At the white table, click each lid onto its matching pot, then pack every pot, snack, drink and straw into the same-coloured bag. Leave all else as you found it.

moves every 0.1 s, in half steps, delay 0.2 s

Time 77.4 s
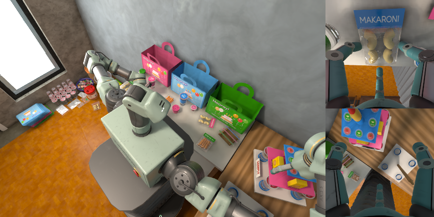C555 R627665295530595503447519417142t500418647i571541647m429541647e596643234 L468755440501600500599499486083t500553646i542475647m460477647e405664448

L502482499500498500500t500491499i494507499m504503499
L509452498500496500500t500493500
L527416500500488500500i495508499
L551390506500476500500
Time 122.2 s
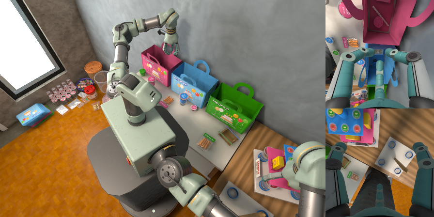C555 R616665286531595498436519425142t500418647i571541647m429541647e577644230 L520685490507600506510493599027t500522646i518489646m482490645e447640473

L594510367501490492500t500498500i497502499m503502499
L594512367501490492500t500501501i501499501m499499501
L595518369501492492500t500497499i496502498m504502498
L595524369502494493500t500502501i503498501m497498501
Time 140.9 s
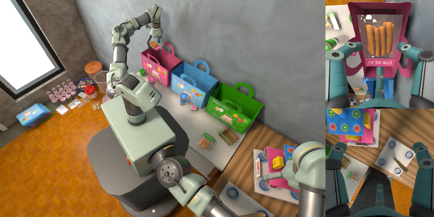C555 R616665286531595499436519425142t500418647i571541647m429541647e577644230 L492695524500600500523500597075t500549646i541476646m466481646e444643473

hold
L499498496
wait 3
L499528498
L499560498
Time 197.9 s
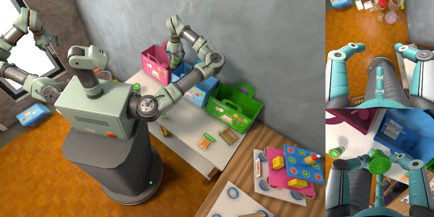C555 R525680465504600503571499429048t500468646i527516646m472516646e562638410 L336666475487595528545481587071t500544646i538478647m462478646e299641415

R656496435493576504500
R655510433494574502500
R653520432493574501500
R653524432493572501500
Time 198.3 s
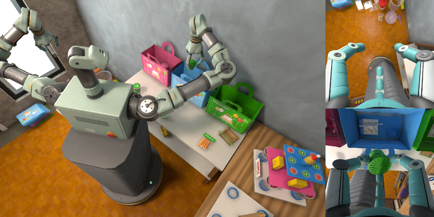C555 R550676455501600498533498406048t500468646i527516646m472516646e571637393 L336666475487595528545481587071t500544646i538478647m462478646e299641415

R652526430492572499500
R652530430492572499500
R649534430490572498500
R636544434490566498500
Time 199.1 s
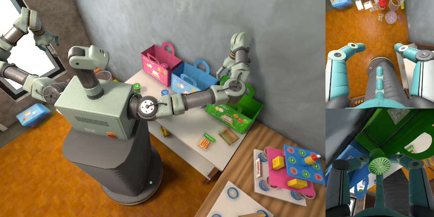C555 R597689432496599490457489410048t500468646i527516646m472516646e578645373 L337666475487595528545481587071t500544646i538478647m462478646e299641415

R508528491
R500510494
hold
hold
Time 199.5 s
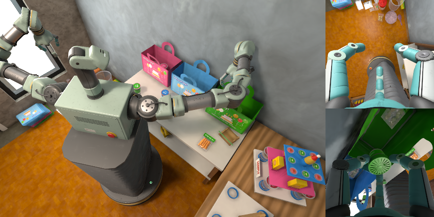C555 R602697429496599490450489414048t500468646i527516646m472516646e579649371 L337666475487595528545481587071t500544646i538478647m462478646e299641415

hold
Rm508497498
hold
R497496500
R494496500
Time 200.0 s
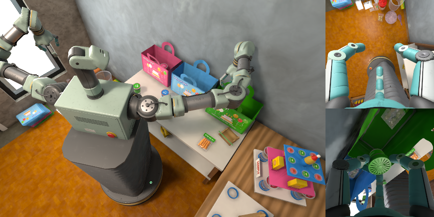C555 R602697429496599490450489414048t500468646i527516646m472516646e579649370 L337666475487595528545481587071t500544646i538478647m462478646e299641415

hold
hold
hold
hold
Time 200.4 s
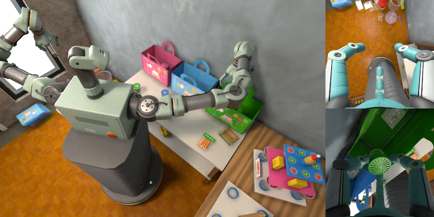C555 R602697429496599490450489414048t500468646i527516646m472516646e579649370 L337666475487595528545481587071t500544646i538478647m462478646e299641415

R499526496
R496556493
R495594488
R494616484
R493630483
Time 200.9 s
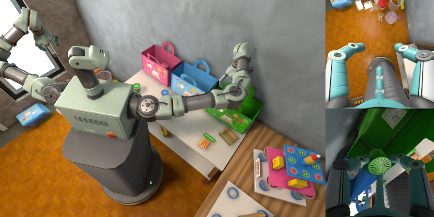C555 R601700429496599490450489414048t500468646i527516646m472516646e579651370 L337666475487595528545481587071t500544646i538478647m462478646e299641415

R493634483
R494630484
R494622484
R495604486
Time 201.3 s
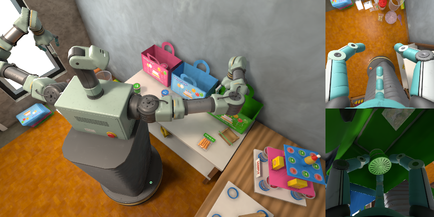C555 R601721427496599489450489414048t500468646i527516646m472516646e579658367 L337666475487595528545481587071t500544646i538478647m462478646e299641415

R495586488
R496562490
R496544493t500504499i494497498m505496498
R496524495t500501500i498499500m502499500
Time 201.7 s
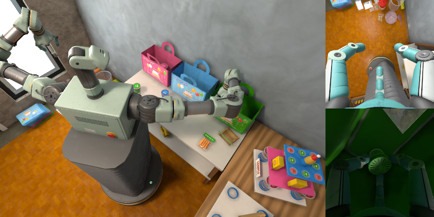C555 R600741425496599490450489414048t500468646i527516647m472516646e579664367 L337666475487595528545481587071t500544646i538478647m462478646e299641415

R497512497t500499500i501500500m499501500
R499502498t500498500i502501500m498502500
Rt500497500i503502500m497502500
Rt500496500i504502500m497502500
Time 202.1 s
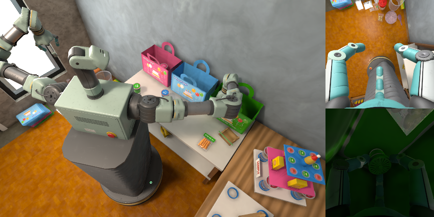C555 R599746424496599490450489414049t500467647i528516647m471516646e579665367 L337666475487595528545481587071t500544646i538478647m462478646e299641415

Rt500496500i504503500m497502500
Rt500497500
hold
R498478501m499500500
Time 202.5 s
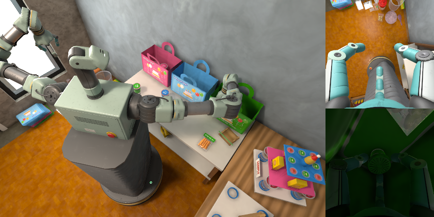C555 R599746424496599490450489414058t500463647i532518647m468519646e579665367 L337666475487595528545481587071t500544646i538478647m462478646e299641415

R501442504
R502398509
R503362513
R505340514
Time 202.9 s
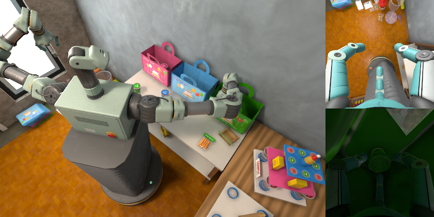C555 R600744424496599490450489414061t500461647i533520647m467519646e579664367 L337666475487595528545481587071t500544646i538478647m462478646e299641415

R503330516
R486334518501490502500t500502500i498498500m502499500
R451348519503472503500t500505499i493496498m507496499
R412372518507450505500t500501500i498499500m502499500
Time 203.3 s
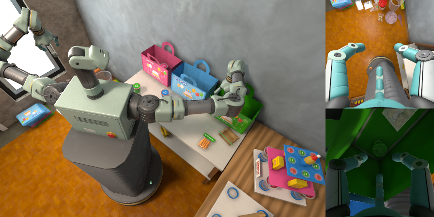C555 R601716427496599490450490414061t500461647i533520647m467519646e579656367 L337666475487595528545481587071t500544646i538478647m462478646e299641415

R380396518508432506500t500505499i494497499m506497499
R362418515511420506500t500499501i502501501m498501501
R352434516511416506500
R349444516512414505500
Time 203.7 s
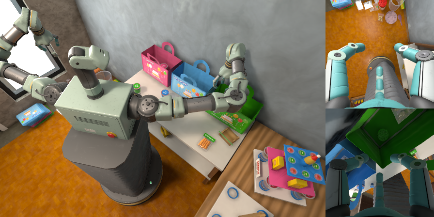C555 R590697431496600493471492405053t500465646i529517646m471517646e579652367 L337666475487595528545481587071t500544646i538478647m462478646e299641415

R349454516512414505500m499501500e494474527
R347462517512414505500e492474539
R347472517511414504500
R344480517513414502500
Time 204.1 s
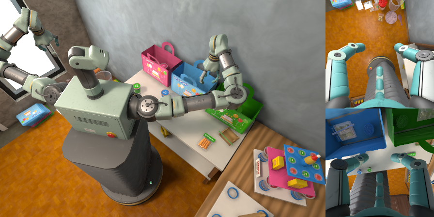C555 R565687434497600498519499402056t500464647i531518647m469518647e579648369 L337666475487595528545481587071t500544646i538478647m462478646e299641415

R343488518513414499500
R343494518513414499500
R344496520511414498500
R344496520511414498500
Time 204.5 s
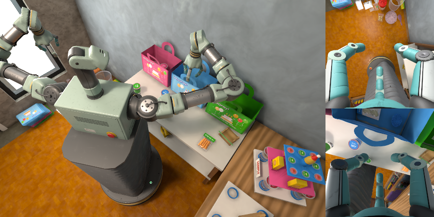C555 R540684438496600503563505423056t500464647i531518647m469518647e577644378 L337666475487595528545481587071t500544646i538478647m462478646e299641415

R344496520513414497500
R343496518513414497500
R343496518513416494500
R343498518513416494500
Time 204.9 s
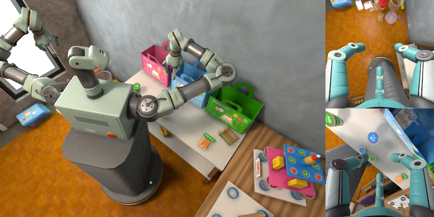C555 R514683442496600507593506463056t500464647i531518647m469518647e570641396 L337666475487595528545481587071t500544646i538478647m462478646e299641415

R344498520513416491500
R353498517512420492500
R367496516512426492500
R387498511509438492500
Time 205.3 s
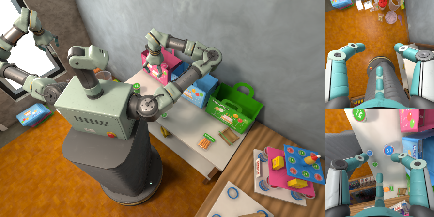C555 R485683447496599513599502517056t500464647i531518647m469518647e552635421 L336666475487595528545481587071t500544646i538478647m462478646e299641415

R412498508508450493500
R440498505506466495500
R467496502504480499500
hold
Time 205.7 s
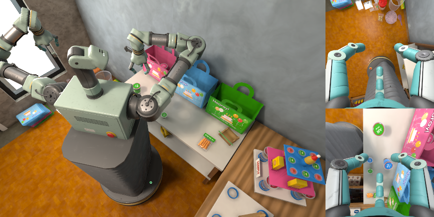C555 R468683450496599516588496547056t500464647i531518647m469518647e540632430 L336666475487595528545481587071t500544646i538478647m462478646e299641415

hold
hold
hold
hold
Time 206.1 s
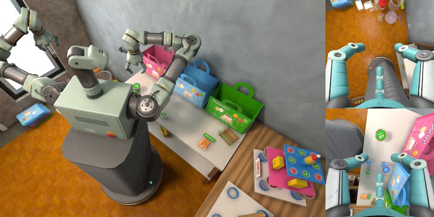C555 R464683450495598518583494555056t500464647i531518647m469518647e536631433 L336666475487595528545481587071t500544646i538478647m462478646e299641415

hold
R505498496
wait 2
R503498497
hold
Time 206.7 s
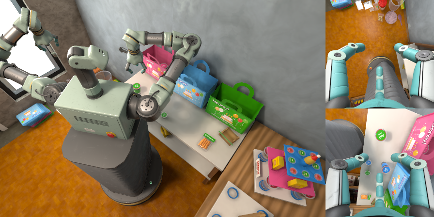C555 R464683450495598518583495555056t500464647i531518647m469518647e536631432 L336666475487595528545481587071t500544646i538478647m462478646e299641415

hold
B499498495
B497494482
R505498496 B495488464
B492483448
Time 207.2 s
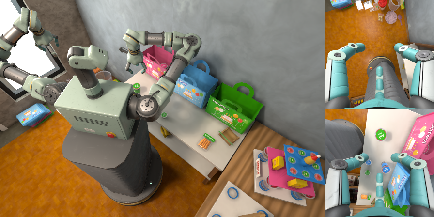C555 R464683450495598517584494554056t500464647i531518647m469518647e537631432 L337666475487595528545481587071t500544646i538478647m462478646e299641416

B490480440
B490480441
B493483451
B495489466
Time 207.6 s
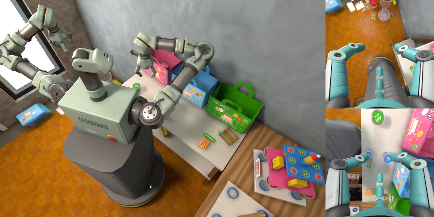C555 R482683441497598518590495543056t500464647i531518647m469518647e552631412 L359666483491595529557481580071t500544646i538478647m462478646e313641429

B498496484
hold
hold
hold
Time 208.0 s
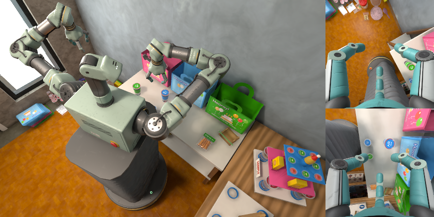C555 R495683431499598519594495533056t500464647i531518647m469518647e560631397 L378665486494595530565481574071t500544646i538478647m462478646e326641438

hold
hold
hold
hold
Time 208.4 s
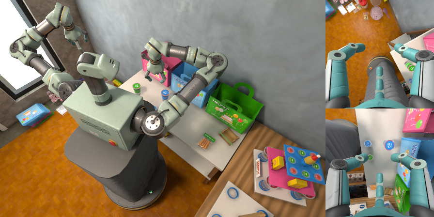C555 R494683432499598518594494533056t500464647i531518647m469518647e560631397 L376666487494595530565481574071t500544646i538478647m462478646e325641438

hold
R496526495497500500500
R492558491494500500500 L502496496
R488598486492500499500
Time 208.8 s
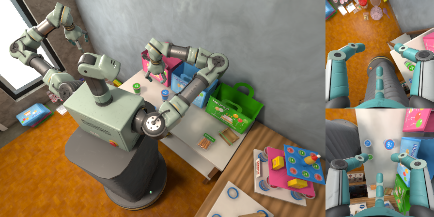C555 R494683432499598518594495533056t500464647i531518647m469518647e560631397 L376666487494595530565481574071t500544646i538478647m462478646e325641438

R482622486489500499500
R481636485487500501500
R478642484486500499500
R479640482486500499500
